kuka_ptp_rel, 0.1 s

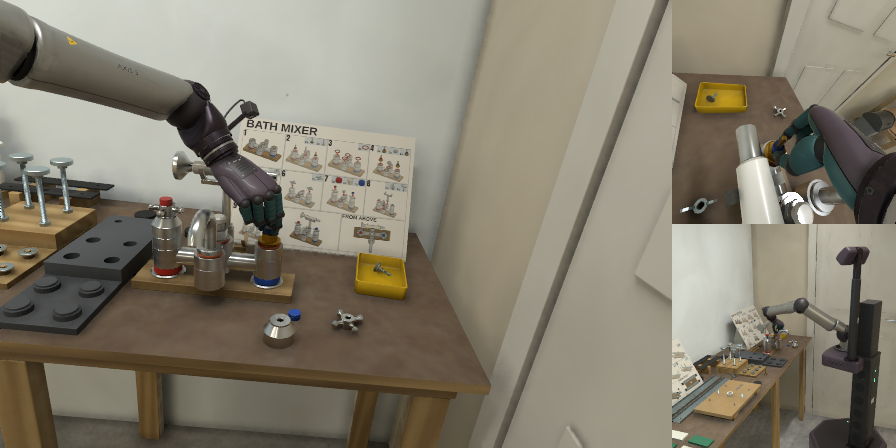R joints -43 57 -56 71 1 70 119, 638 -8 131, 28 -14 -95, -35 -94 4, 6, tips 14 32 124, 15 60 126, 7 45 63, -10 42 56, -22 42 51. Torso joints 604. Base. Camera 35 -284 407, 90 23 -36, 29 -95 12

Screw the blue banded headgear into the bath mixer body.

PTP_REL {A1 -0.26, A2 -0.40, A3 0.02, A4 0.69, A5 -0.24, A6 -0.91, A7 -0.61}
GRIP(0.0)
SET_thumb({thumb_x -2.0, thumb_y -6.0, thumb_z 1.5})
SET_index({index_x -1.0, index_y 8.0, index_z 2.5})
